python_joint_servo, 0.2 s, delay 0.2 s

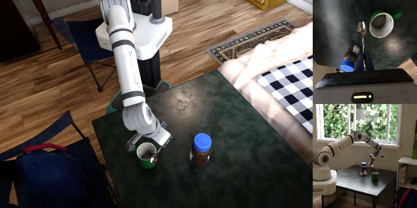R joints -39 63 54 21 70 48, 557 501 887, -28 21 -94, -32 -94 -12, 7. Torso joints 510. Camera 890 687 1610, -51 -32 -80, -46 89 -6
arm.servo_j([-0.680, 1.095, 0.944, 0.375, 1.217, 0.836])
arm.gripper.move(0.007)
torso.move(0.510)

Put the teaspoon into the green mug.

arm.servo_j([-0.592, 1.135, 0.875, 0.564, 1.425, 0.881])
arm.gripper.move(0.000)
